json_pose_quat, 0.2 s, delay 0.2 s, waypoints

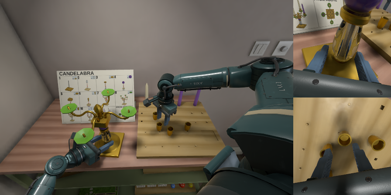R 410 -368 97, 1 0 -100, 100 -2 1, 42. L 502 -107 44, 28 -90 -33, -96 -29 0, 54. Base. Head -35 37. Camera 99 -51 567, 65 -46 -61, -58 -81 0
{"right": {"position": [0.410, -0.368, 0.097], "rotation": [0.003, 0.715, 0.699, 0.001], "gripper": 0.042}, "left": {"position": [0.502, -0.107, 0.044], "rotation": [0.344, 0.654, -0.486, 0.467], "gripper": 0.054}, "base": [0.000, 0.000, 0.000], "head": [-0.619, 0.651]}

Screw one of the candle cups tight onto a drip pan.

{"right": {"position": [0.415, -0.363, 0.099], "rotation": [0.001, 0.605, 0.796, -0.001]}, "left": {"position": [0.501, -0.106, 0.038], "rotation": [0.338, 0.658, -0.492, 0.460]}}
